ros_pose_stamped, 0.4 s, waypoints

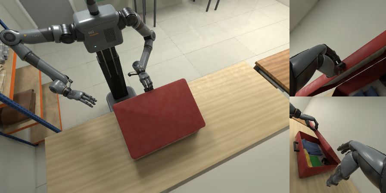R 456 -256 322, 37 37 -85, 61 60 52, 96, tips 17 -13 121, 29 106 123, 6 107 124, -18 107 121. L 519 154 302, 83 -1 -57, -57 0 -83, 14, tips 17 -31 124, 25 -61 124, 6 -61 124, -14 -62 121. Base. Camera 1079 -81 1172, -50 19 -85, 41 91 -4
right_pose: {position: {x: 0.4559, y: -0.2555, z: 0.3224}, orientation: {x: 0.370, y: 0.889, z: 0.250, w: 0.102}}
right_gripper: {position: 0.0960}
right_thumb: {thumb_x: 0.0172, thumb_y: -0.0128, thumb_z: 0.1214}
right_index: {index_x: 0.0291, index_y: 0.1061, index_z: 0.1232}
right_middle: {middle_x: 0.0056, middle_y: 0.1070, middle_z: 0.1243}
right_ring: {ring_x: -0.0180, ring_y: 0.1068, ring_z: 0.1212}
left_pose: {position: {x: 0.5190, y: 0.1543, z: 0.3017}, orientation: {x: -0.623, y: 0.628, z: -0.332, w: 0.327}}
left_gripper: {position: 0.0137}
left_thumb: {thumb_x: 0.0166, thumb_y: -0.0312, thumb_z: 0.1239}
left_index: {index_x: 0.0248, index_y: -0.0615, index_z: 0.1242}
left_middle: {middle_x: 0.0056, middle_y: -0.0614, middle_z: 0.1244}
left_ring: {ring_x: -0.0139, ring_y: -0.0622, ring_z: 0.1207}
base: {forward: 0.0000, left: 0.0000, turn_left: 0.000}

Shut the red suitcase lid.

right_pose: {position: {x: 0.4558, y: -0.2557, z: 0.3223}, orientation: {x: 0.370, y: 0.889, z: 0.251, w: 0.102}}
right_thumb: {thumb_x: 0.0166, thumb_y: -0.0136, thumb_z: 0.1217}
right_index: {index_x: 0.0293, index_y: 0.1061, index_z: 0.1233}
right_middle: {middle_x: 0.0056, middle_y: 0.1068, middle_z: 0.1243}
right_ring: {ring_x: -0.0181, ring_y: 0.1069, ring_z: 0.1212}
left_pose: {position: {x: 0.5039, y: 0.1545, z: 0.2682}, orientation: {x: -0.607, y: 0.613, z: -0.359, w: 0.355}}
left_gripper: {position: 0.0000}
left_thumb: {thumb_x: 0.0170, thumb_y: -0.0346, thumb_z: 0.1230}
left_index: {index_x: 0.0247, index_y: -0.0619, index_z: 0.1240}
left_middle: {middle_x: 0.0056, middle_y: -0.0613, middle_z: 0.1243}
left_ring: {ring_x: -0.0138, ring_y: -0.0622, ring_z: 0.1206}
base: {forward: -0.0001, left: 0.0000, turn_left: 0.000}
